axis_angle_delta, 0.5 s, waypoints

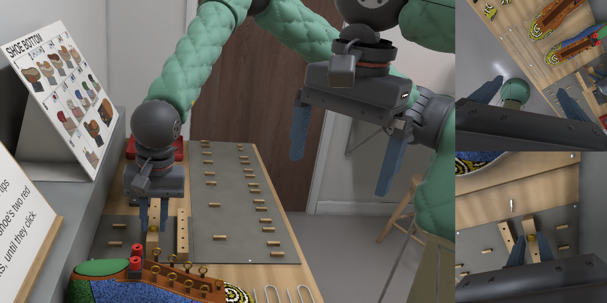R 784 -454 63, 0 0 -100, 75 -66 0, 25. L 769 -115 318, 0 0 -100, 0 -100 0, 110. Camera 1215 81 524, -70 -59 -40, -67 73 10

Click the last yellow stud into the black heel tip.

right position: 0.1 -0.1 -0.2; rotation: -0.96 -0.29 0.00 0.4; gripper: 0.0
left position: 0.1 0.0 0.0; rotation: -0.13 0.38 -0.91 0.1
